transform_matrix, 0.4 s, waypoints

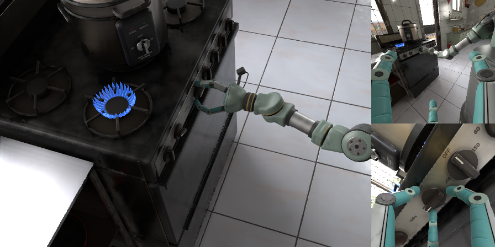R 596 -767 834, 70 -71 1, -7 -8 -99, 58, tips 0 -37 147, 32 18 146, -32 18 146. L 465 125 1022, -9 -99 -7, -92 6 38, 142, tips 0 82 147, 71 -41 147, -71 -41 147. Camera 920 136 1948, -16 -58 -80, -91 40 -11
right matrix: -0.708 -0.073 0.703 0.596 -0.698 -0.079 -0.711 -0.767 0.107 -0.994 0.005 0.834; gripper: 0.058; thumb: 0.000 -0.037 0.147; index: 0.032 0.018 0.146; middle: -0.032 0.018 0.146
left matrix: 0.377 -0.922 -0.089 0.465 -0.100 0.056 -0.993 0.125 0.921 0.383 -0.071 1.022; gripper: 0.142; thumb: 0.000 0.082 0.147; index: 0.071 -0.041 0.147; middle: -0.071 -0.041 0.147

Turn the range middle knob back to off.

right matrix: -0.706 -0.075 0.704 0.599 -0.699 -0.079 -0.710 -0.771 0.109 -0.994 0.003 0.833
left matrix: 0.376 -0.922 -0.090 0.465 -0.099 0.056 -0.993 0.125 0.921 0.383 -0.070 1.022
